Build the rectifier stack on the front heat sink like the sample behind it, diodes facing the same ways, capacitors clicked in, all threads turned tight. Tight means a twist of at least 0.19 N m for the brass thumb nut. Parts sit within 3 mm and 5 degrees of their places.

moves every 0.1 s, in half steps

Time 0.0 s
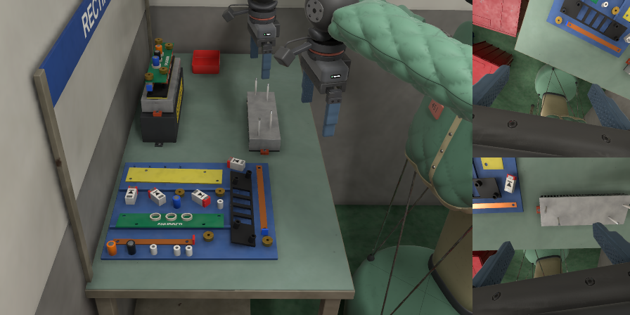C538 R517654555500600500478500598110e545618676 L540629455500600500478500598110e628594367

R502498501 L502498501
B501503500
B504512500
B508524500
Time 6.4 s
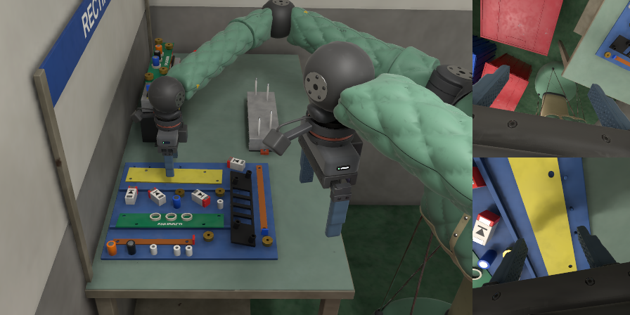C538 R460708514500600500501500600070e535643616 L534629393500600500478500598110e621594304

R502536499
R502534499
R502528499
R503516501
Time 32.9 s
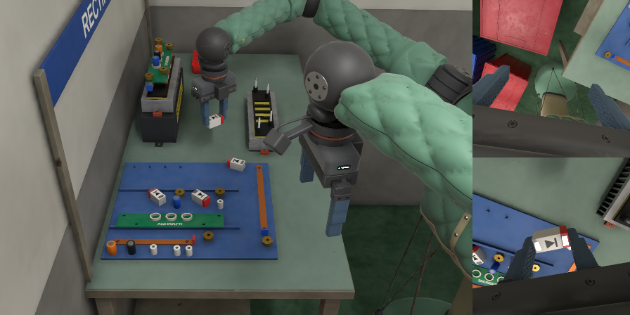C538 R490685538500600500583500556045e563637642 L534629394500600500478500598110e621594304

R598498583502546499500
R598498583502546499500
R592496578499544498500
R585498572499542498500
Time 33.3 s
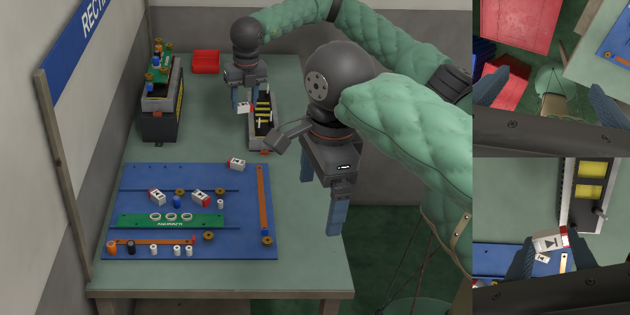C538 R510685556499600499597501526045e585647656 L534628394500600500478500598110e621594304

R579502566501540497500
R559516548502532499500
R535532530502520499500
R516546513
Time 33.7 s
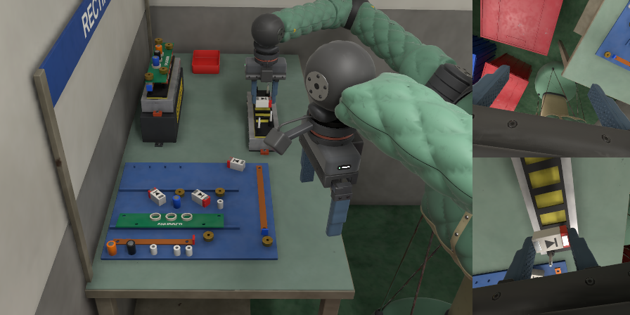C538 R522689567500600500600500503045e601656662 L534628393500600500478500598110e621594304

R506550504
R504538499500500500500
R504518499
R502504499
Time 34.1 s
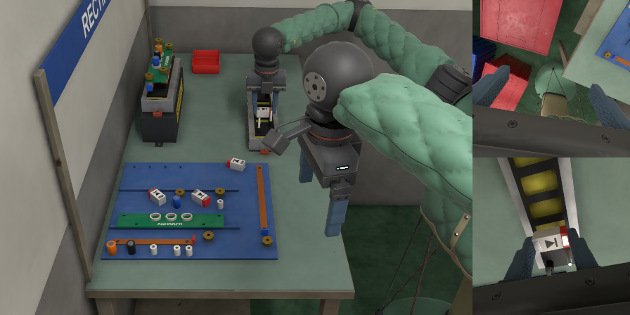C538 R523697567500600500600499502045e604657663 L534629393500600500478500598110e621594304

hold
hold
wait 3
R503496497
hold
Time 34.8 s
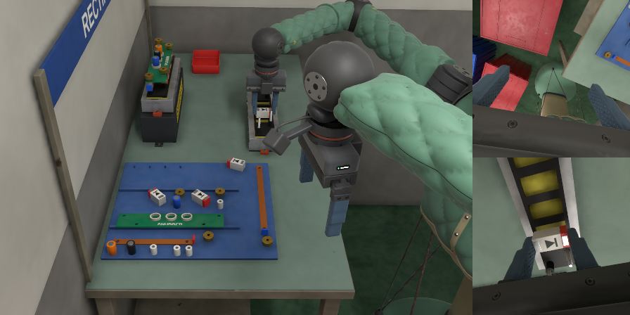C538 R523697567500600500600500502045e604657663 L534629394500600500478500598110e621594304

R503496497
hold
hold
R502498499
R502500499
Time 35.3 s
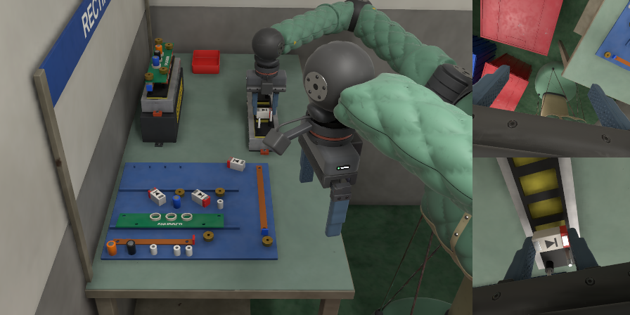C538 R523698567500600500600500502045e603657663 L534629393500600500478500598110e621594304

R503504501
R503508501
R502508499
R501508497
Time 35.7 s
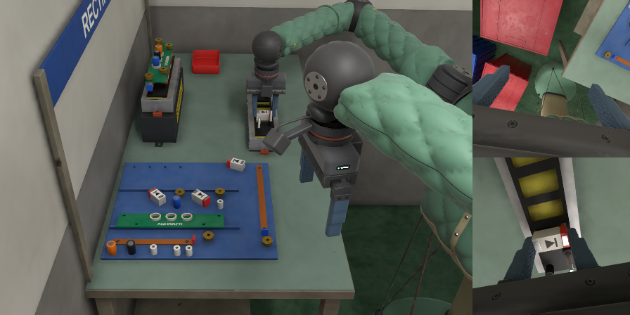C538 R523700567500600500600500502045e604658663 L534629394500600500478500598110e621594304

R501510497
R504510499
R504506499
R502502499
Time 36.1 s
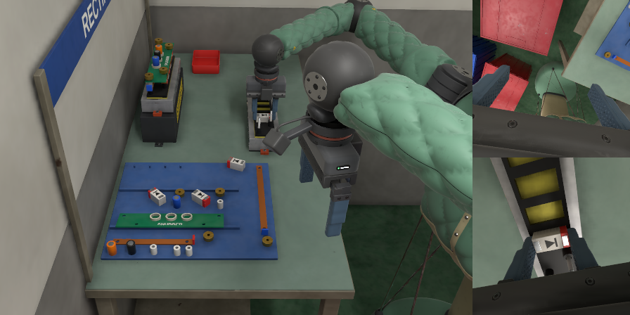C538 R523702567500600500600500502045e604658663 L534629393500600500478500598110e621594304

hold
hold
R502496499501502502510
R502496499501502502506
R504496499500500500500
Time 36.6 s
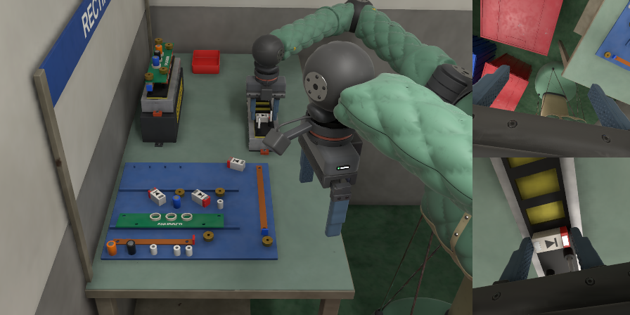C538 R523702567500600500600500501054e604658663 L534629393500600500478500598110e621594304

hold
hold
R502490499
R502478499
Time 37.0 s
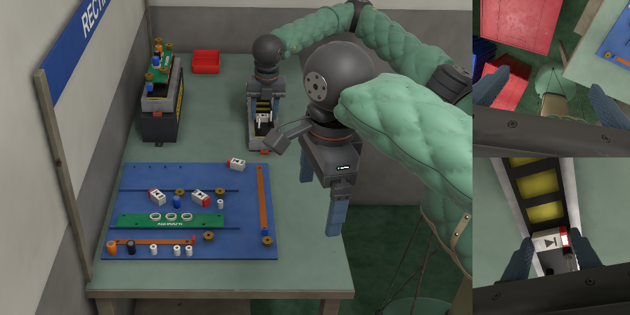C538 R523701567500600500600500502051e604658663 L534629394500600500478500598110e621594304

R502454499
R501432497
R498426490500502500500
R494436479500506500505
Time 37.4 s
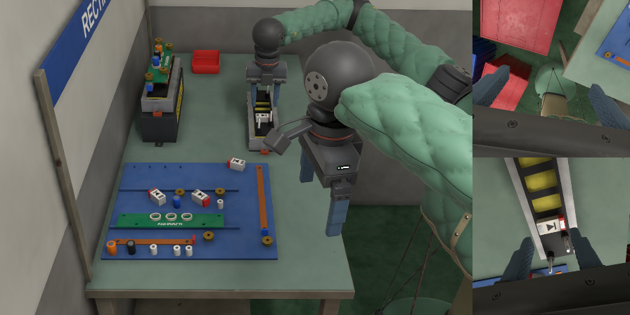C538 R522689566500600500600500500051e602656662 L534629393500600500478500598110e621594304

R483458455500512500500e440464478
R469482430500520500500e420448469
R458502407500524500500e397444456
R453520394500528500500e387446445
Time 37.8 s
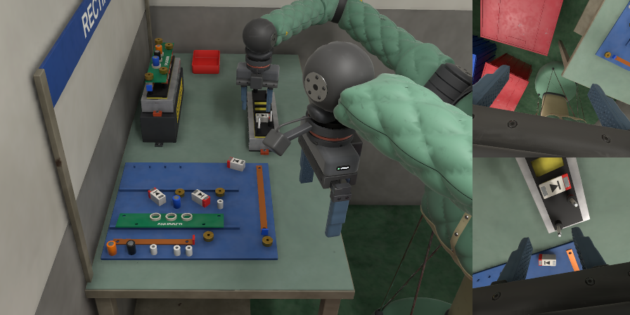C538 R515687550500600500599500485056e587647656 L534629393500600500478500598110e621594304

R451544388500528500500
R453560394499528503500
R460566406499524503500
R468558427499520503500
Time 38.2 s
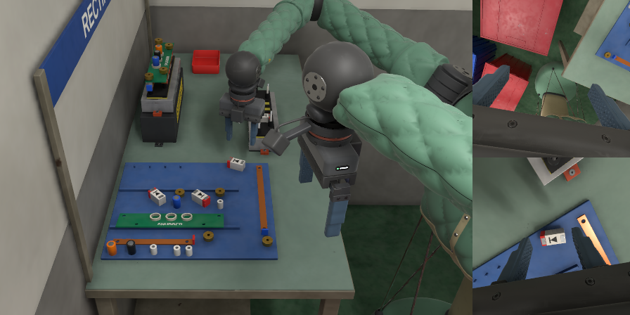C538 R506698531500600500595500468056e565640643 L534629393500600500478500598110e621594304

R480538454498514501500
R493520477e472494477
R500506494
R501498497501500502500
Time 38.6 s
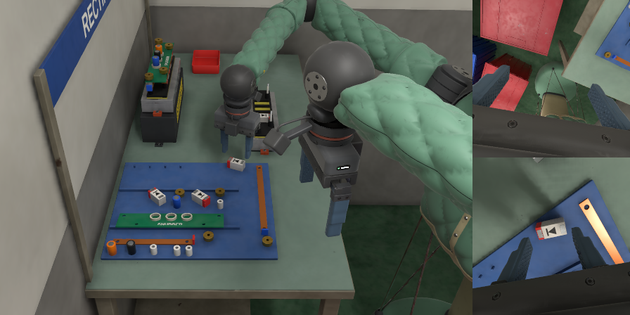C538 R503704525500600500593500463056e558639638 L534628393500600500478500598110e621594304

hold
hold
hold
hold
hold
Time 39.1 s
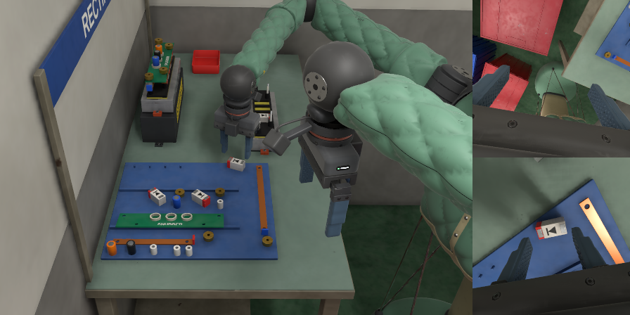C538 R503704525500600500593500463056e558639638 L534629393500600500478500598110e621594304

R503498501
hold
hold
hold
R504500499
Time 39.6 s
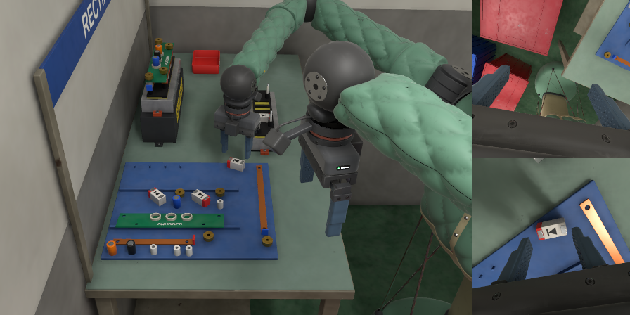C538 R503704525500600500593500463056e558639638 L534629393500600500478500598110e621594304

R504504499
R504514499
R501524497
R501530497
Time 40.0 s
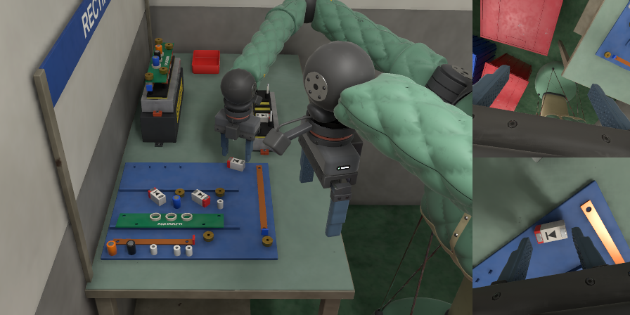C538 R503707525500600500593500463056e558640638 L534629393500600500478500598110e621594304

R502528499
R502520499
R502510499
hold
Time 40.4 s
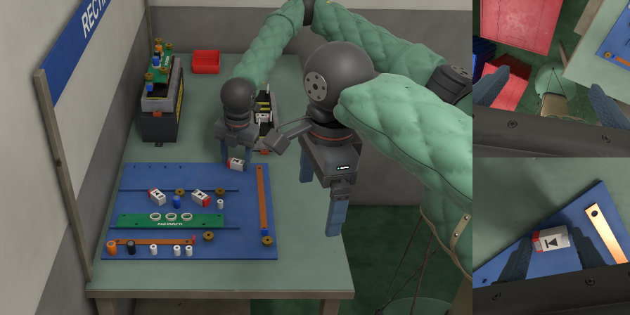C538 R503713525500600500593500463056e557642638 L534629393500600500478500598110e621594304

hold
R504496499500500500460
R504496499500500500460
R502496499500500500460
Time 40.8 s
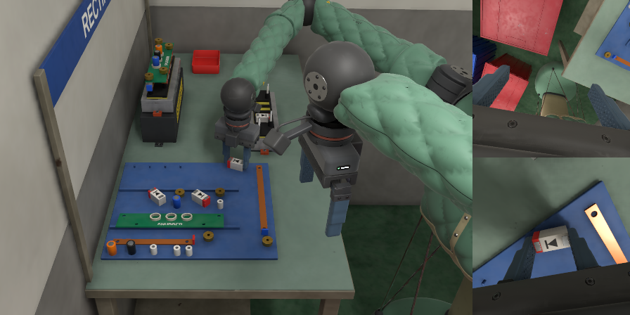C538 R503713525500600500593500463045e557642638 L534629393500600500478500598110e621594304

R502496499500500500490
R502496499500500500490
R502496499500500500490
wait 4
R502490499
R504478499
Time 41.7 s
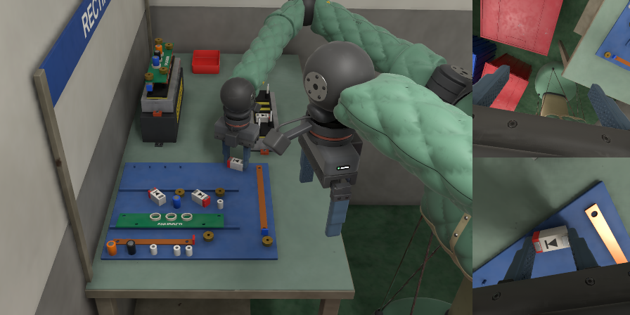C538 R503712525500600500593500463045e557642638 L534629393500600500478500598110e621594304

R504454500
R505432509500496500500e508480503
R513416529500492500500e525482516
R522410552500488500500e547490533
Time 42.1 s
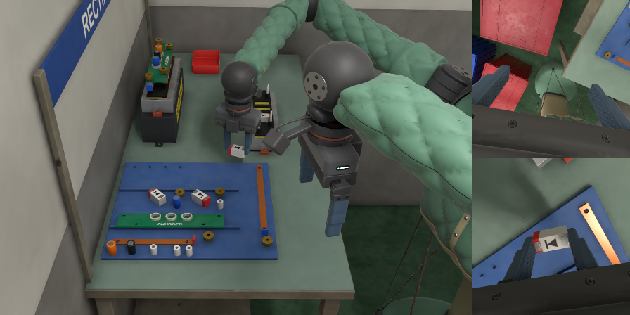C538 R504700528500600500594500465045e561639640 L534629393500600500478500598110e621594304

R534408577500482500500
R540414594500478500500
R544430603502478499500
R545450607502476499500
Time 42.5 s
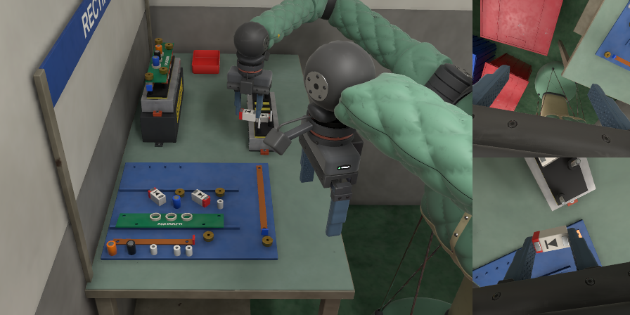C538 R511683546499600499598500479045e579643652 L534628394500600500478500598110e621594304

R542482606502476499500
R541510602502478499500
R540538594501480497500
R534556579502482499500
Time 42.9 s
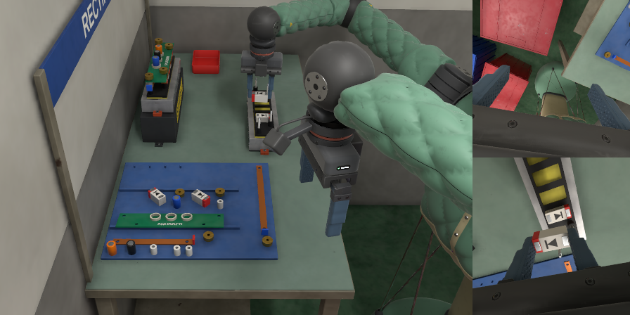C538 R520684568500600499600500495045e600655662 L534629394500600500478500598110e621594304

R522562552500486500500
R512554525500492500500
R505538509
R503518501
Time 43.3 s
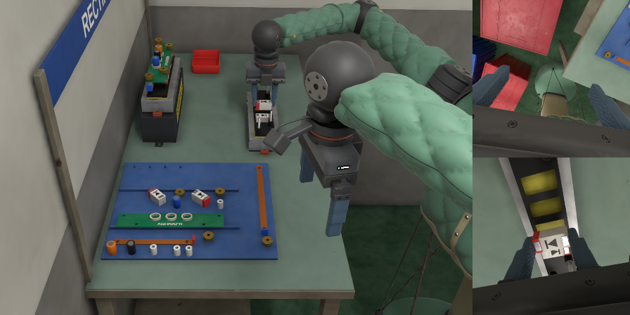C538 R523696576500600499600500502045e610660664 L534629393500600500478500598110e621594304

R504504499
R504498499
hold
hold
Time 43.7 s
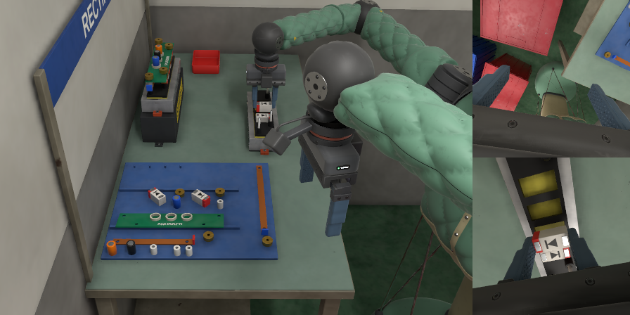C538 R523697576500600500600500502045e611661665 L534629394500600500478500598110e621594304

hold
hold
R501496497
hold
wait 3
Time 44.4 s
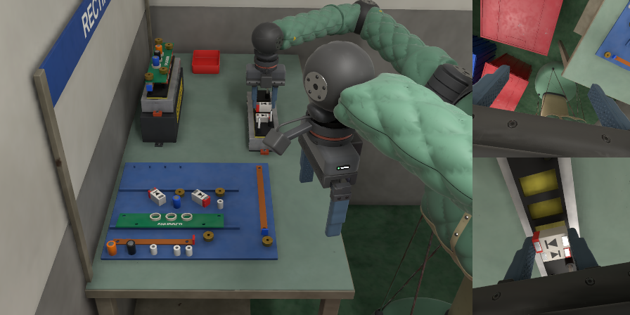C538 R523697576500600500600500502045e610661665 L534629393500600500478500598110e621594304

R502500499
R502504499
R501508497
R501510497
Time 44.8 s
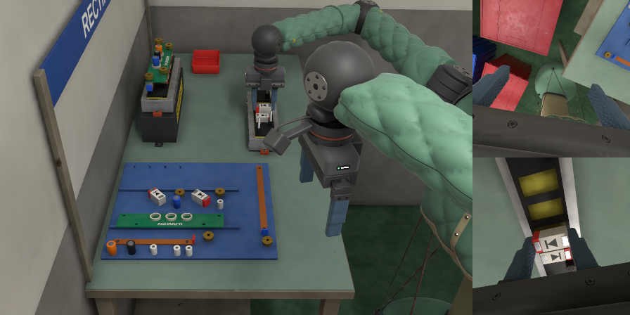C538 R523699576500600500600500502045e611661665 L534629393500600500478500598110e621594304

R502510499
R504508499
R504508499
R502506499
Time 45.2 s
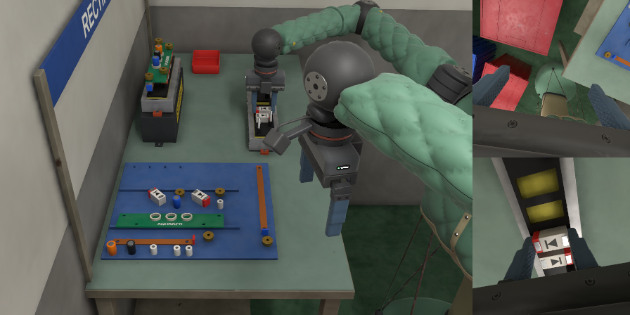C538 R523702576500600500600500502045e611661665 L534629394500600500478500598110e621594304

R502504499
hold
hold
R504498499500500500510
R504498499500500500506
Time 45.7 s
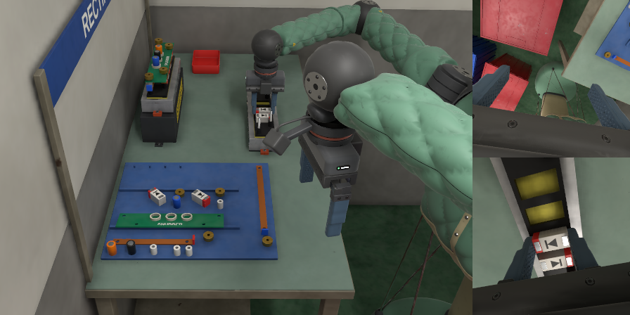C538 R523703576500600500600500502047e611661665 L534629393500600500478500598110e621594304

hold
hold
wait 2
R501494497
R501488497
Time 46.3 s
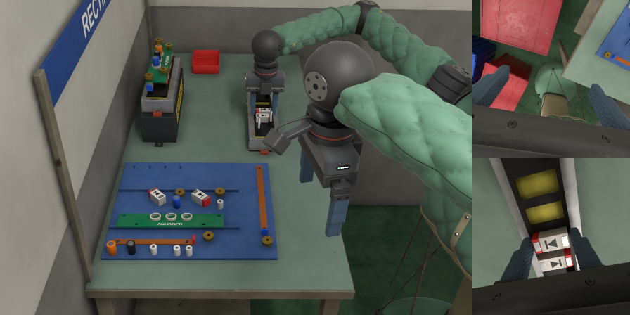C538 R523703576500600500600500502051e611661665 L534629394500600500478500598110e621594304

R501478497
R500454496
R498432488501502502500
R487426466501508502500
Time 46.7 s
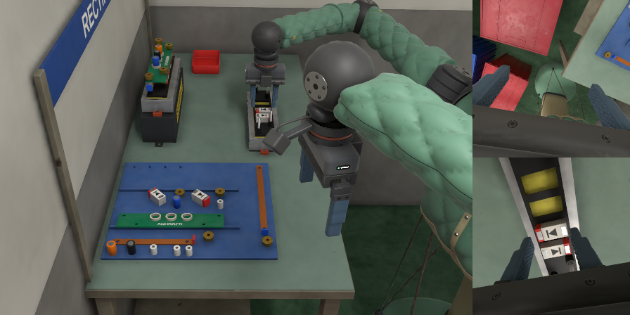C538 R522696575500600500600500502051e609659664 L534629394500600500478500598110e621594304

R474434443502514499500
R462458418502520499500e398442464
R455478399500524500505
R449490389500526500500
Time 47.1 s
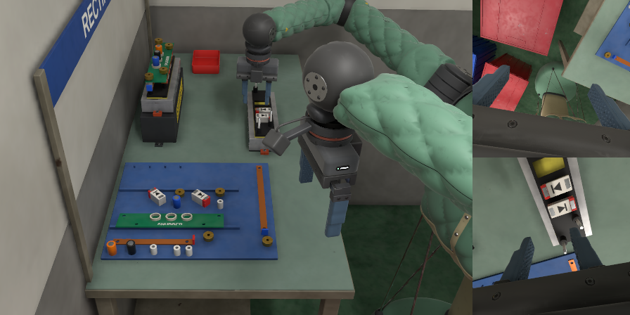C538 R515685559500600500599500488051e590649658 L534629393500600500478500598110e621594304

R448496385500526500500
R450496386499526503500e385442428
R450496386499526503500e389442422
R448496387498524501500e390448414
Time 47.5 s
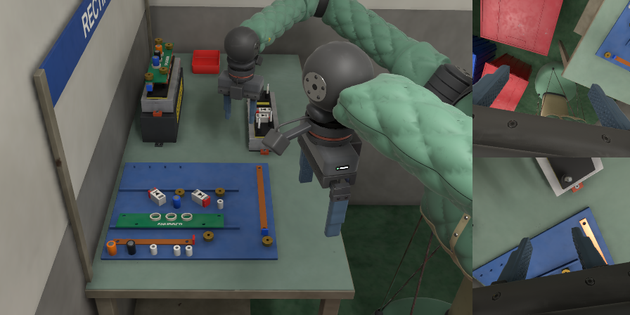C538 R503685535500600501595500469056e567636644 L534629394500600500478500598110e621594304

R448500385500524500500e392456408
R449510389501524502500e400468407
R449522389499526503500e405476403
R450544391498526501500e409488402
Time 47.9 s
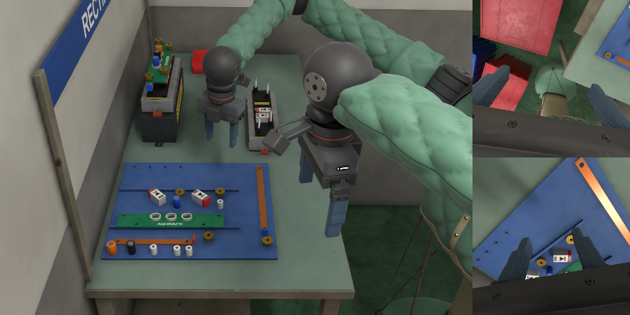C538 R492688511500600501588500452056e546628625 L534629393500600500478500598110e621594304

R451560393498524501500e411500397
R459566409499520503500
R468560429499518503500
R481540456498512501500
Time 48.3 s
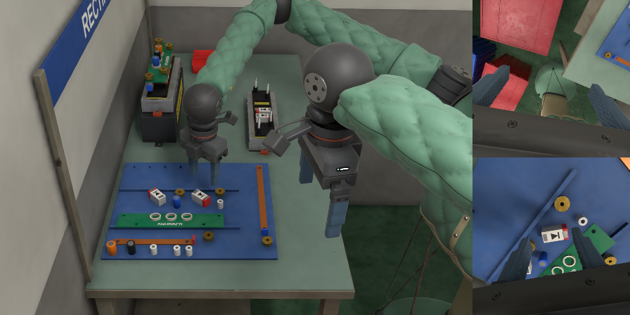C538 R483699493500600501580500440056e531629607 L534629393500600500478500598110e621594304

R490520480500506500500
hold
hold
R503498501
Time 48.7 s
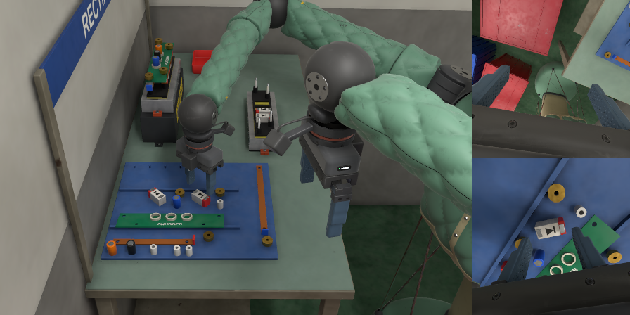C538 R481704489500600501578500437056e529630604 L534629393500600500478500598110e621594304

hold
hold
hold
R501498504
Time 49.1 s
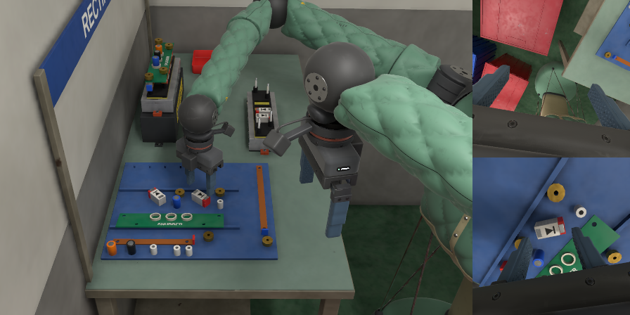C538 R481704489500600501578500437056e529630604 L534629393500600500478500598110e621594304

R502498506
hold
hold
hold
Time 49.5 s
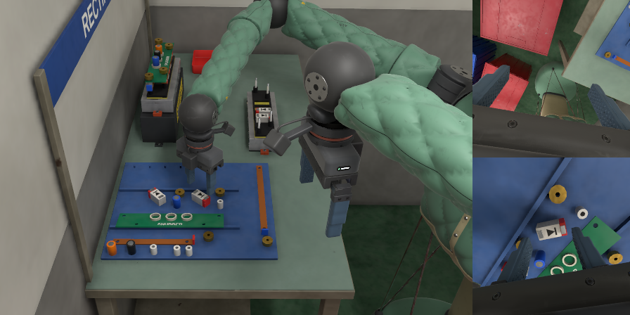C538 R481704489500600501578500437056e529630605 L534629393500600500478500598110e621594304

R502500499498502501500
R502504499
R502516499
R502526499
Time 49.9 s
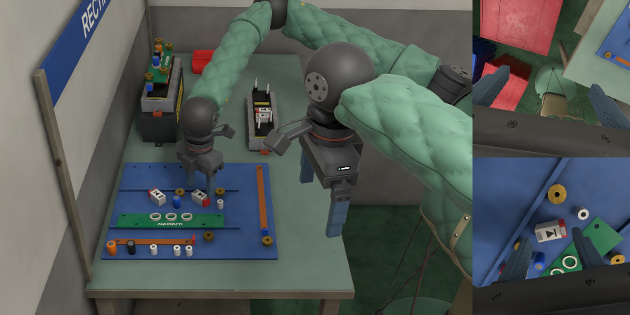C538 R481707489500600500577500436056e529631605 L534629393500600500478500598110e621594304

R503530501
R503528501
R500520500e492506490
R502510499e491504486
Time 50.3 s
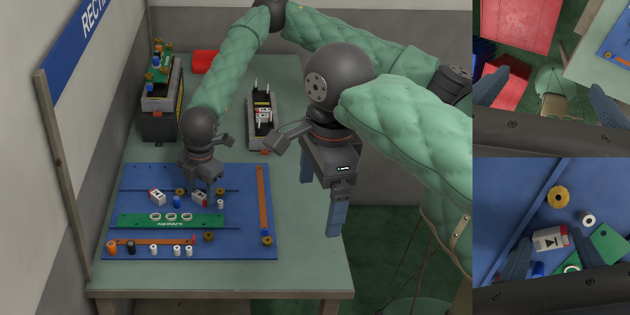C538 R481712489500600500577500436056e528634604 L534629393500600500478500598110e621594304

hold
hold
R501498502
R501498502500500500460
R503498501500500500460
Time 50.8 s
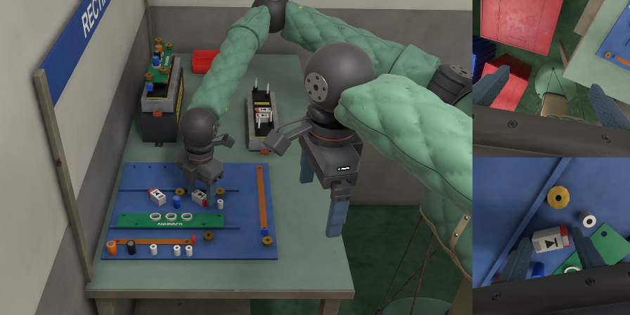C538 R481713489500600500577500436056e528634604 L534629393500600500478500598110e621594304

R503496501500500500460
R503496501500500500490
R502496499500500500490
R502498499500500500490
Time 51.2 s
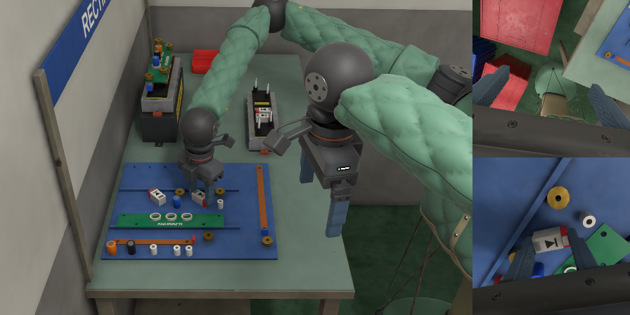C538 R481713489500600500577500436045e528634604 L534629393500600500478500598110e621594304

hold
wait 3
R503488501
R503476501
R504452505
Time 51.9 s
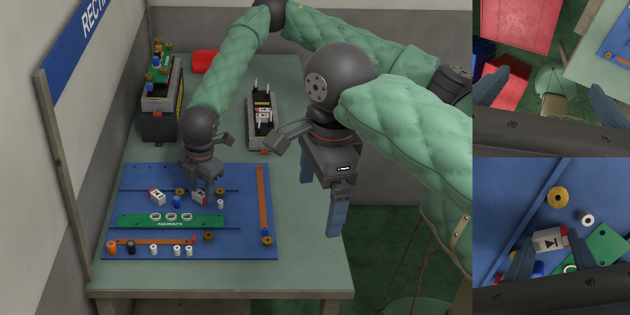C538 R481712489500600500577500436045e529633604 L534629393500600500478500598110e621594304

R508428514501496502500
R518410536501490502500e525474527
R530408561500486500500e543476550
R541416589499482498500e560488573
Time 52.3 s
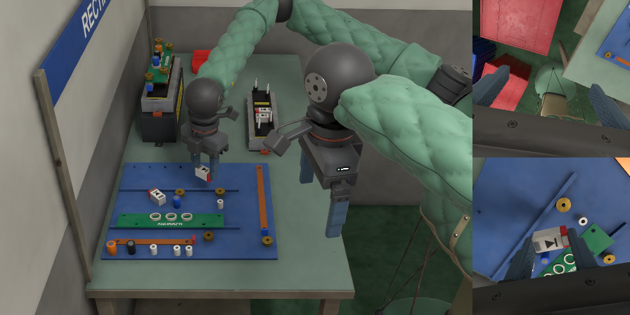C538 R483697495499600500580501440045e536628612 L534629393500600500478500598110e621594304

R548432608499478498500e571504586
R551458616500476500500e577520589
R554480619502476499500e584530590
R552494615502476499500e582538580
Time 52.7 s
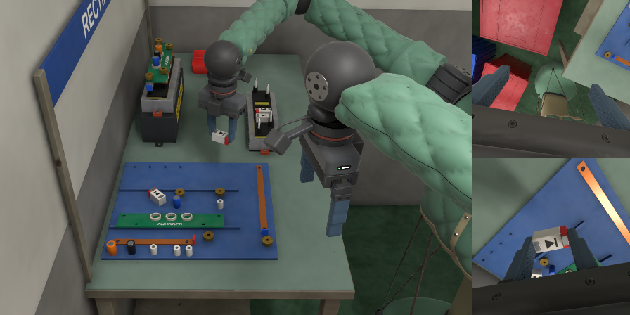C538 R494685520499600499590501456045e553630632 L534628393500600500478500598110e621594304

R553498617502474499500e591546583
R553498617500474500500e595548575
R554500619502476499500
R554498619502476499500
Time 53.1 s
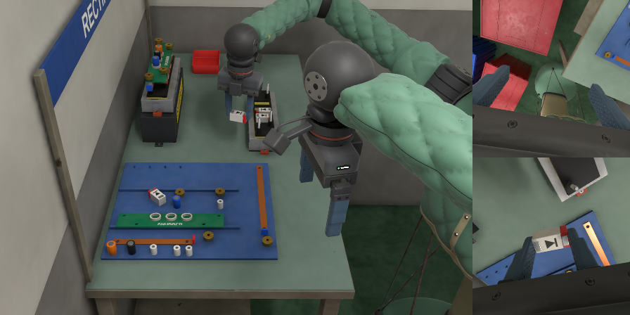C538 R505685545499600499596501473045e576641650 L534628394500600500478500598110e621594304

R554498614501476497500
R552498615502476499500
R552500613502476499500
R548514604500478500500
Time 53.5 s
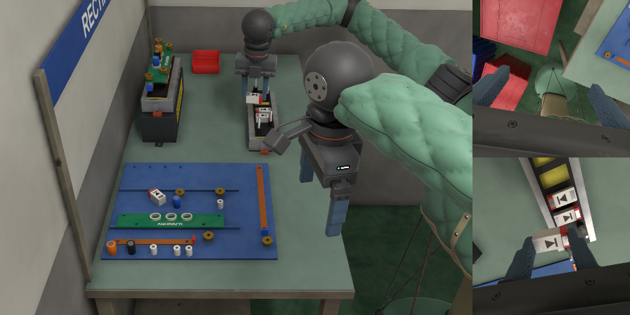C538 R516685570499600500600501491045e600655662 L534629394500600500478500598110e621594304

R541528585500480500500
R528546562502486499500e563542513
R515550533502492499500
R507538512
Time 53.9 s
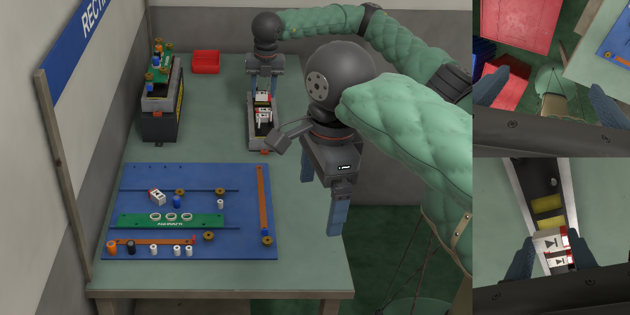C538 R522694584500600500600500501045e615664665 L534629393500600500478500598110e621594304

R505522502
hold
R502498499
R502496499
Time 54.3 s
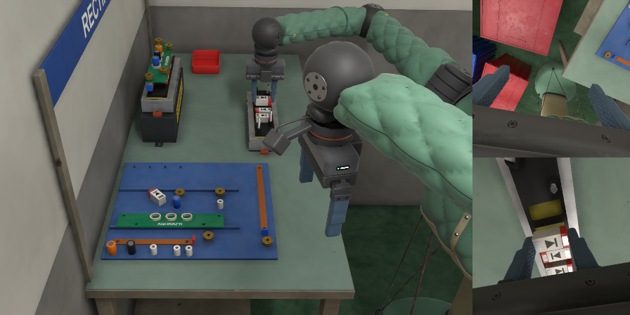C538 R523697585500600500600500502045e617665666 L534629393500600500478500598110e621594304

hold
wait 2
R503496497
R502494495
hold
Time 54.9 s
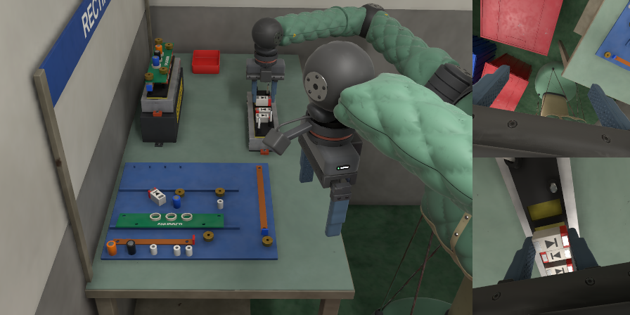C538 R523698584500600500600500502045e617664666 L534629394500600500478500598110e621594304

R501496497
hold
hold
R502498499
R502500499500498500500
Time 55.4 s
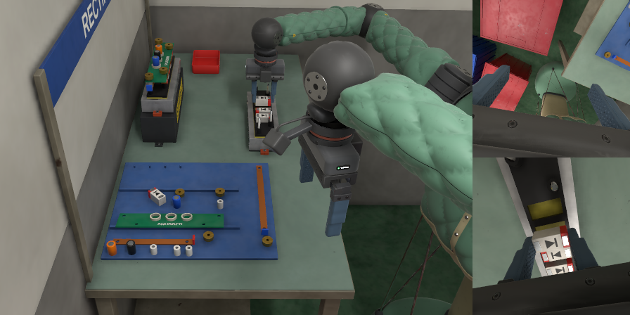C538 R522698584500600500600500502045e616664666 L534629393500600500478500598110e621594304

R502504499
R501508497
R501510497
R502510499
